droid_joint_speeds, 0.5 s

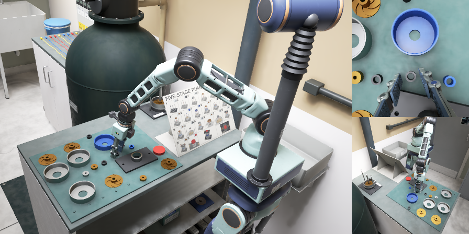R joints -51 54 -20 92 30 26 -10, 522 352 33, 22 10 -97, 42 -91 0, 42. Torso joints 446. Base. Camera -464 913 974, 62 -57 -55, -64 -77 8

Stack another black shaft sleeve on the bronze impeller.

[0.00, 0.00, 0.00, 0.00, 0.00, 0.00, 0.00, 0.91, 0.000, 0.000, 0.000, 0.000]
